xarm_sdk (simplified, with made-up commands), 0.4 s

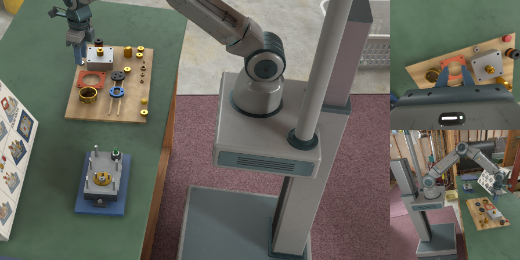R 630 -138 96, 0 1 -100, -13 -99 -1, 31. Base. Camera 194 1416 1286, 2 -73 -68, -99 -10 8
arm.set_servo_cartesian([630.4, -138.0, 96.4, -179.4, 0.0, -7.4])
arm.set_gripper_position(241)
base.move(0.0, 0.0, 0.0)

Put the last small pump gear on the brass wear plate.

arm.set_servo_cartesian([654.1, -205.6, 73.6, -179.9, -0.4, 3.4])
